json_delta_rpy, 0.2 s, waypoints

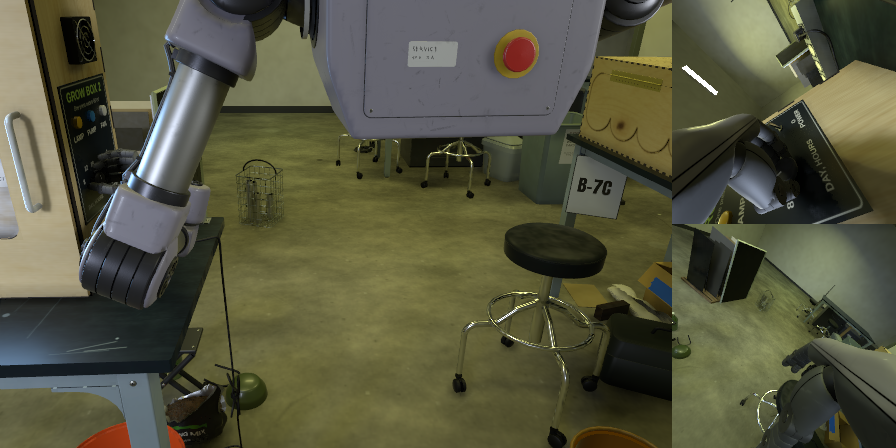R 486 -386 369, 0 0 -100, 100 0 0, 96, tips 15 -12 123, 26 105 124, 5 106 125, -16 106 122, -40 102 103. L 401 536 210, 9 100 0, -99 9 -14, 22, tips 16 -27 124, 22 -66 125, 5 -62 125, -12 -59 122, -31 -60 109. Base. Camera -590 202 526, 91 -13 -40, -14 -99 1

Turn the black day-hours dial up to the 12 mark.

{"right": {"position": {"x": 0.5, "y": -0.4, "z": 0.4}}, "left": {"position": {"x": 1.2, "y": -1.6, "z": 0.2}, "rotation": {"roll": 0.1, "pitch": 0.2, "yaw": 0.1}, "thumb": {"thumb_x": 0.4, "thumb_y": 0.5, "thumb_z": -0.2}, "index": {"index_x": 0.0, "index_y": -0.7, "index_z": -0.2}, "middle": {"middle_x": 0.0, "middle_y": -0.6, "middle_z": -0.2}, "ring": {"ring_x": 0.0, "ring_y": -1.0, "ring_z": 0.0}, "little": {"little_x": 0.0, "little_y": -1.0, "little_z": 0.0}}, "base": {"forward": 0.0, "left": 0.2, "turn_left": 0.0}}
